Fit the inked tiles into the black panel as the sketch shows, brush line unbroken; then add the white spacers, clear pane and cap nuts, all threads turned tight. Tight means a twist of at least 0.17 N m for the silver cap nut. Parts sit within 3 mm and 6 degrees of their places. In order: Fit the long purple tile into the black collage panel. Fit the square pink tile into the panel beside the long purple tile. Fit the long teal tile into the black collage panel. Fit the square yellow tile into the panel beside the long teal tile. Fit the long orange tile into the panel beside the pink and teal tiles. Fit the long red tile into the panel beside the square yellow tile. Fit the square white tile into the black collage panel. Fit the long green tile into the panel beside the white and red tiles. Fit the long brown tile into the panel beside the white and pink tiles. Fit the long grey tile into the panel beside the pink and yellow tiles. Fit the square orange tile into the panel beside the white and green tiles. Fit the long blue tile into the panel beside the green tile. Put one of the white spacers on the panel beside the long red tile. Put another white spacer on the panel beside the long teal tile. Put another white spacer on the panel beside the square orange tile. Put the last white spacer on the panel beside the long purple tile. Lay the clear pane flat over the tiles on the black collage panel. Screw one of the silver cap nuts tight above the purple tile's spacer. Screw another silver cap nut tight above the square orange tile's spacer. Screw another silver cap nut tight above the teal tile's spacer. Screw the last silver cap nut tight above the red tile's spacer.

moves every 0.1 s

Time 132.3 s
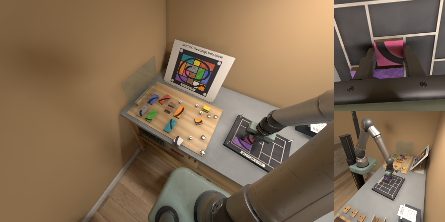C556 R614665312501600500579499439041e583532271

R500500500500500500510
hold
hold
hold
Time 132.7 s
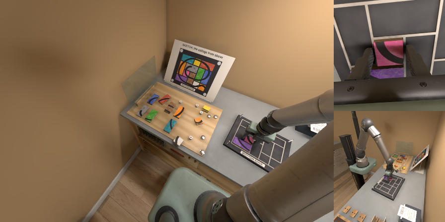C556 R614665312501600500579499439051e583532271

R500495500
R500487500
R496479501
R488473502500499501500
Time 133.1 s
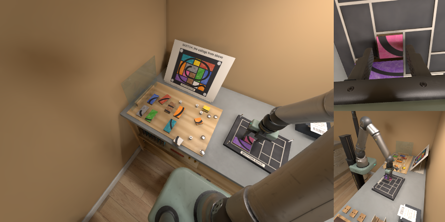C556 R613658313501600500580499439051e580530268

R475476505
R459488509500499500500
R447497512500499500505
R441499513500498500500
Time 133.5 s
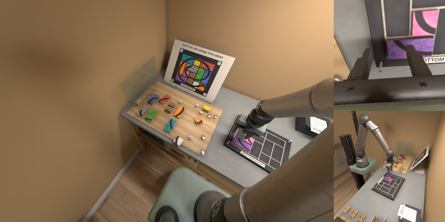C556 R594653317500600500581500441057e570525265

R440500513
R439500514500499500500
R439500513500499501500
R439500513500498501500
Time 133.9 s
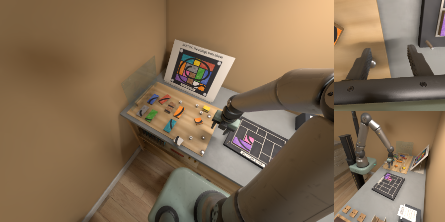C556 R567653323500600500582500443056e559523267

R439500513
R439500514500499500500e483503510
R439500514500499500500
R439500513500498501500
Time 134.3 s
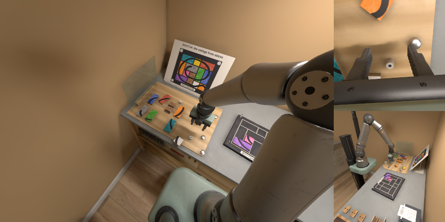C556 R539653329501600500583499444056e551524272

R439500513
R439500513500499500500
R443501513500498500500
R449502511
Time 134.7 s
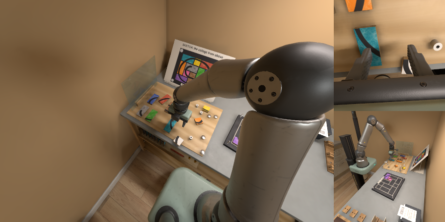C556 R513653335501600500584499446056e541528279

R463505508501499501500
R479511505
R491511502
R497506501
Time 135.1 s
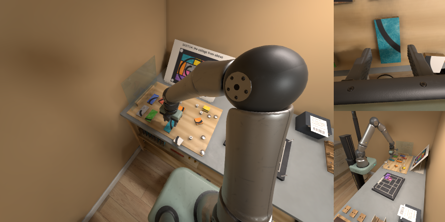C556 R505657336500600500585500447056e535531284

hold
hold
hold
R500509500
R500519500499499500500
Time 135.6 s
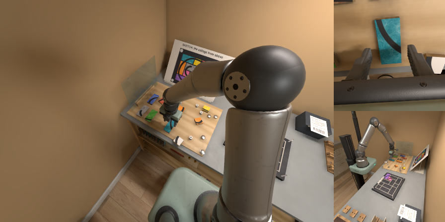C556 R505659337500600500585500447056e535532285

R500522500
R500518500
R500512500
R500507500
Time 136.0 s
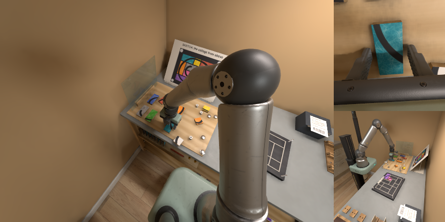C556 R505667337500600499585500448056e533536290

hold
hold
R500500500501500500473
hold
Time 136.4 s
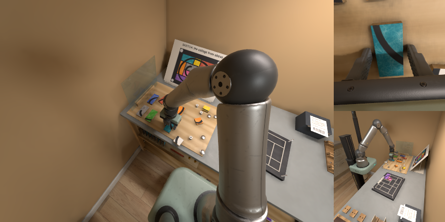C556 R505668337500600500585500448051e533536290

hold
hold
hold
hold
R500491500
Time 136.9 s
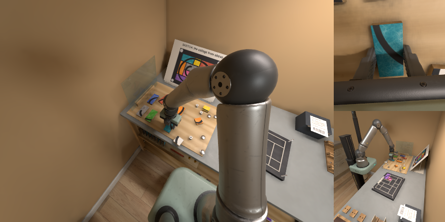C556 R505667336500600500585500448041e533536290

R502480500500501500500
R510471500500504500500
R521468500499509500500
R538476500499516500500
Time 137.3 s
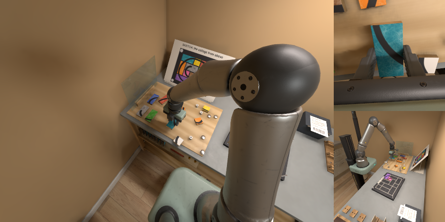C556 R511655337500600500579500439041e537530282

R553489500500522500500
R562498499500525500500
R565500499500526500500
R565500500500526500500
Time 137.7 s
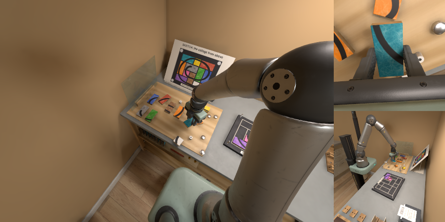C556 R539653336499600500550500414041e546527277

R565500499500525499500
R566500499500525499500
R566500499500526500500
R566500500500526500500
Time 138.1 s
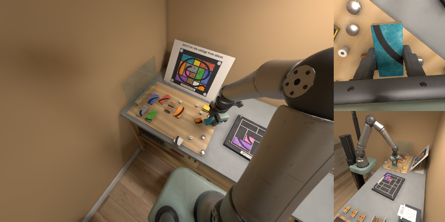C556 R568653336499600500513500401041e554527276

R566500500500526499500
R565500499500526499500
R565500499500525500500
R566500500500525500500
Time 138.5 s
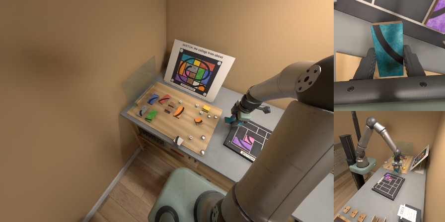C556 R597653335500600500474500404041e564530279

R565500500500526499500e526513509
R558502499500524499500
R550505499500521500500
R533510500500514499500
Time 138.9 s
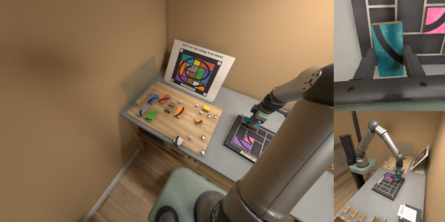C556 R622655335500600500442499418041e575536284

R517514500500507499500
R506510500
hold
hold
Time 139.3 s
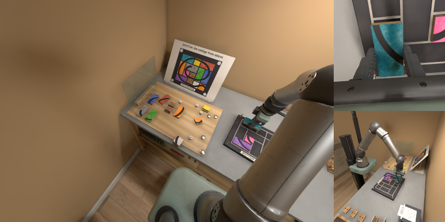C556 R624658335500600500439500420041e578539286

hold
R500507501
R500514501
R500514500
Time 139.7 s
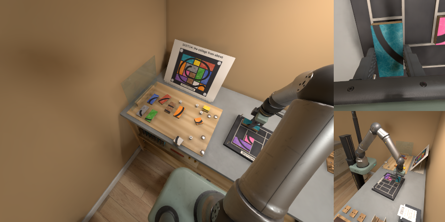C556 R624662335500600500440500420041e578541288

R499510499
R500507500
R500505501
R500502500
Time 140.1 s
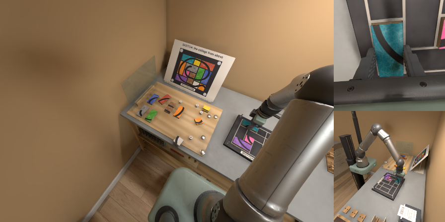C556 R624665335500600500440500420041e579542289

hold
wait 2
R500500500500500500510
hold
hold
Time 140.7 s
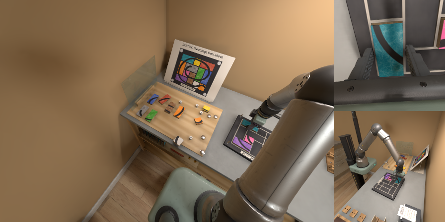C556 R624665335500600500440500420051e579542289

hold
R500496500
R500488500
R496480502
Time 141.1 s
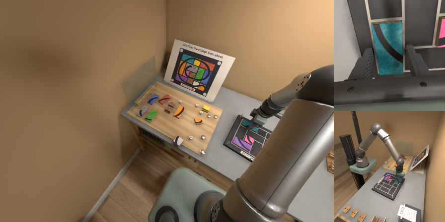C556 R624663335500600500440500420051e579541288

R491473505500499500500
R480476511
R466487520500499500500
R455496526500498500505
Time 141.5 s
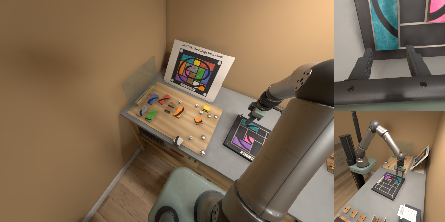C556 R615653340500600500441500419051e571537286

R450499528500498500500
R448500529500498500500
R447500531500498500500
R447500531500498501500
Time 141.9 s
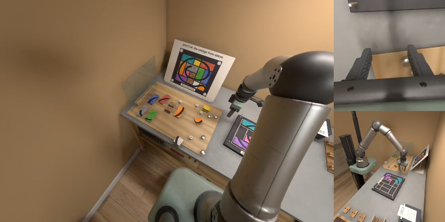C556 R592653353501600500443500418056e560537291

R447500530500498501500
R451501528
R456502524500498500500
R468506518
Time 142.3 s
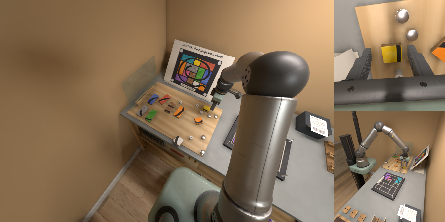C556 R571653366500600500446500416056e551540296

R482511510501499500500
R493511504
R498505501
hold
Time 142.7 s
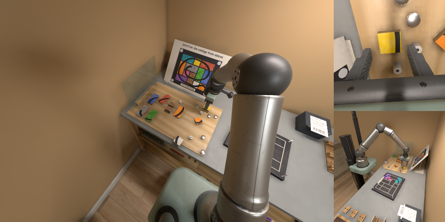C556 R566657369500600500446500416056e549543299

hold
hold
hold
R500510499500499500500
R499520499
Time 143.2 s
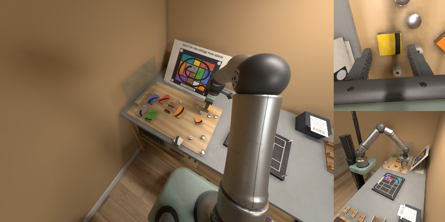C556 R566660368500600500447500415056e549543300

R499522500
R500518500500499500500
R500512500
R500507500500500500500
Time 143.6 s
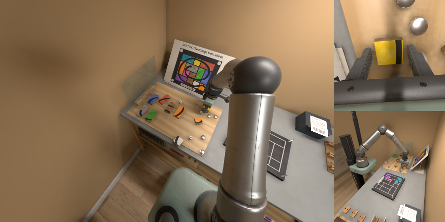C556 R565667368500600500448500415056e549547303

hold
hold
R500500500500500500473
hold
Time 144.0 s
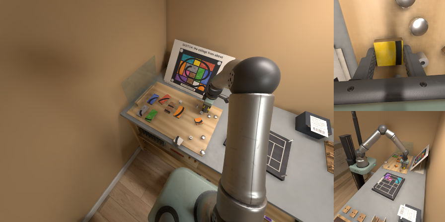C556 R565668368500600500448500415042e549548304

hold
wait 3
R500490500
R501480499500499500500
R507471496500491500500e508484485
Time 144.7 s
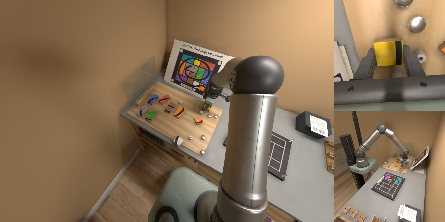C556 R566663368500600500448500415041e549545302

R515467491500481500500
R527476484500467500500
R537490478499455500500
R544498475499449500500
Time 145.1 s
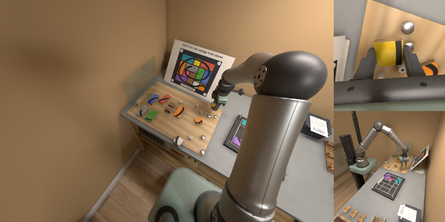C556 R577654361500600500494500400041e559538293

R545500472500447501500
R545500472500446500500
R545500473500447500500
R545500473499447500500
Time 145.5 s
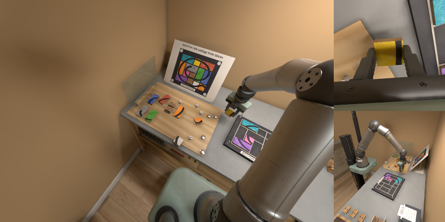C556 R597654349500600500569500427041e574536284

R546500473499446500500
R546500473500446500500
R545500473500446500500
R545500472500446500500
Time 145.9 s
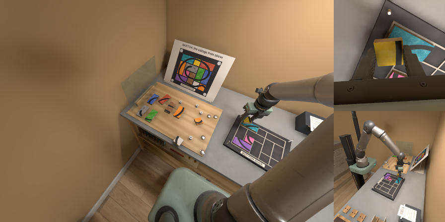C556 R617653337500600500600500502041e589537274

R545501473500447500500e534507471
R542502475500450500500
R536504479500456500500
R523510486500470499500
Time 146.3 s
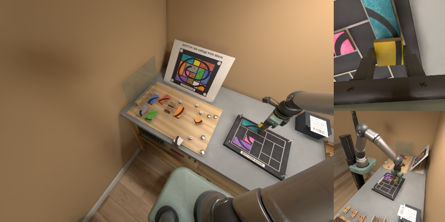C556 R635654326500600500572501569041e602540263

R512515493500484499500
R504510498500493500500
hold
R500500500
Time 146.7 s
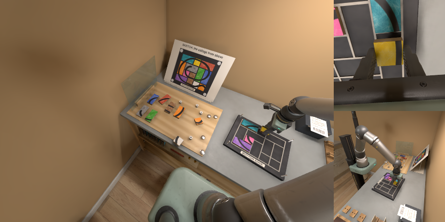C556 R638658324500600500560500580041e606543262

hold
R500501500
R500507500
R500513500
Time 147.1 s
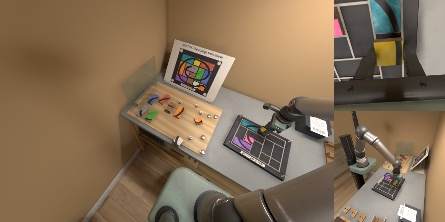C556 R638660324500600500561500580041e606544262

R500514500
R500511500
R500507500
R500505500
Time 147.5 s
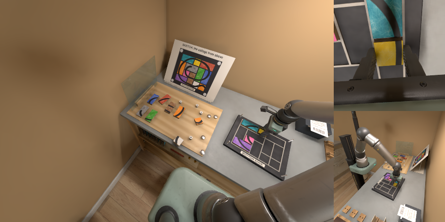C556 R638665324500600500561500580041e608546264

hold
hold
hold
R500500500500500500510
hold
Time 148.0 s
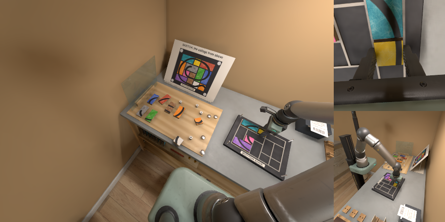C556 R638665324500600500561500580050e608546264

hold
hold
R500496500
R500488500
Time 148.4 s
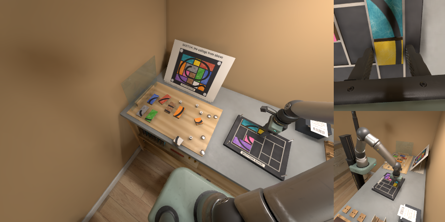C556 R638664324500600500561500580051e608546264

R496479501500498500500
R489472503500495500500
R476476507500490500500
R460488512500484500500
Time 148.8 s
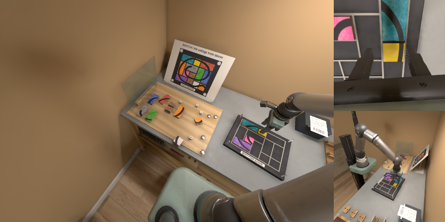C556 R631654327500600500551500586051e603540261

R449496515500479500505
R444499517500477500500
R441500518500477500500
R440501518500477501500
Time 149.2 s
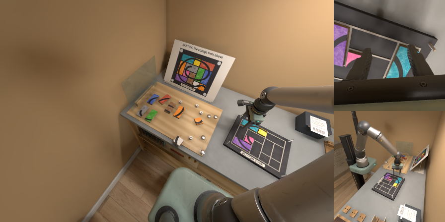C556 R609654333500600500523500597056e595536265

R441500517500476500500
R441500517500476500500
R440500517500477501500
R440500517500477501500
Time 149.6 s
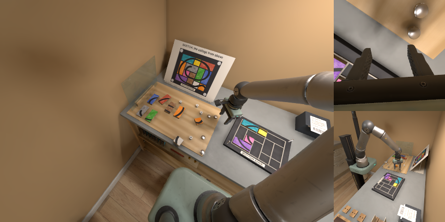C556 R579654342500600500482500598056e589536272

R441500518500476500500e490506521
R440500518500477500500
R441500518500477500500
R441500517500476500500
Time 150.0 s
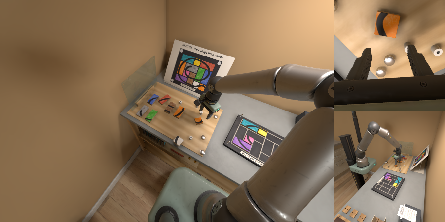C556 R552654350501600500448500585056e583539283

R441500517500477501500
R440500517500477501500
R444501516501478500500
R451502514501480500500
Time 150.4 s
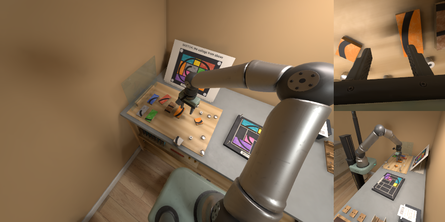C556 R527654357500600500422500562056e575545295

R464505511500485500500
R480511507500491500500
R492511503
R497505500500499501500
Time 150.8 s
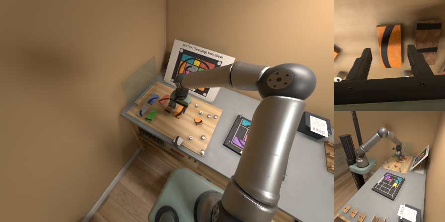C556 R519658359500600500415500552056e570551302

hold
hold
hold
R501510501
R501520501500501500500
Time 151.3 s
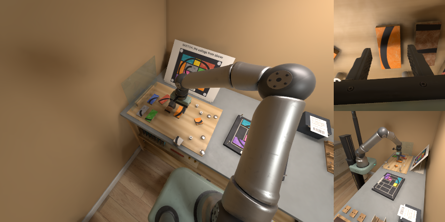C556 R519659360500600500415500552056e570552303

R500522501
R500518500
R501512500
R500506500
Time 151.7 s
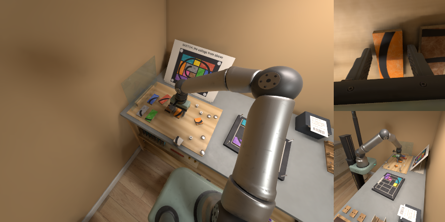C556 R519667360500600500415500553056e569555306

R500502500
R500501500
R500500500500500500473
hold
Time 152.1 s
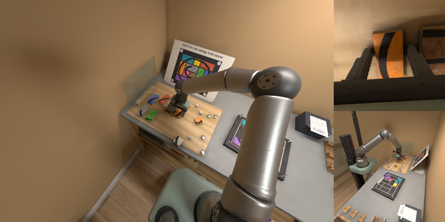C556 R519668360500600500415500553051e569556306

R500500500
hold
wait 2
R500492500
R501482499500501500500
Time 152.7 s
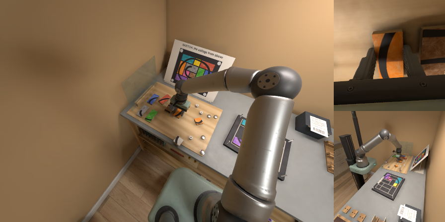C556 R519666360500600500415500553041e569555306

R507471497500507500500
R515467495500516500500e507479479
R528476491500529500500e509477475
R540489486500541500500e507477473
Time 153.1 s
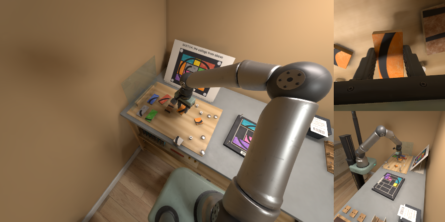C556 R526654357500600500431499573041e572546297

R547496483499548500500e506478473
R550498482499550500500e505480474
R551500482500551499500e503482475
R551500482500551499500
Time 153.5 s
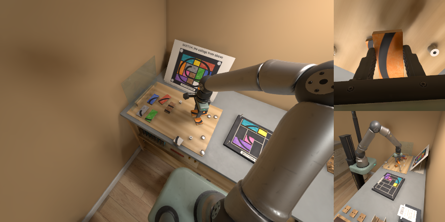C556 R548653349500600500501500600041e574537285

R550500482500551500500
R550500482500550500500
R551500481500550500500
R551500482499551500500
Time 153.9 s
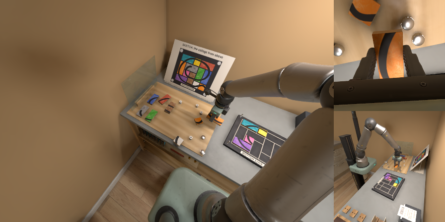C556 R570653341500600500571500570041e575531276

R551500482499551500500
R551500482500550500500
R551500481500550499500
R550500482500550499500
